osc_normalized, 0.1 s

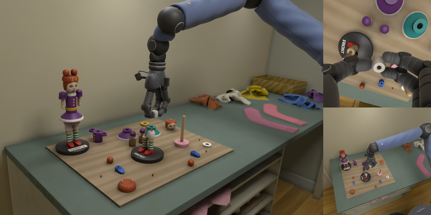R 759 -16 137, 0 0 -100, 0 -100 0, 14, tips 0 -19 158, 15 18 160, -15 17 160. Camera 290 885 488, 42 -86 -30, -89 -46 6

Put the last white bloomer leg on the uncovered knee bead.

[-0.024, 0.101, 0.026, -0.001, 0.002, 0.032, 0.99, 0.000, 0.000, 0.000, 0.000, 0.000, 0.000, 0.000, 0.000, 0.000]
